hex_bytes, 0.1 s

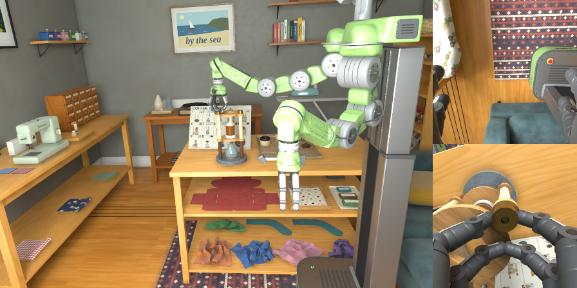R -2 375 1788, -1 100 0, -95 -1 32, 20, tips 18 -17 146, 18 19 146, -18 5 140, -18 -5 140. L 197 466 893, -1 100 0, 14 0 99, 126, tips 18 74 147, 18 -74 147, -18 -74 147, -18 74 147. Base. Camera 685, -2 31 95, 100 5 0

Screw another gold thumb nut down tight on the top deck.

8037E57FC7FC7EE978F58800800800800800800800800800800800800800800800800800800000800800800800800800800800800800800800800800800
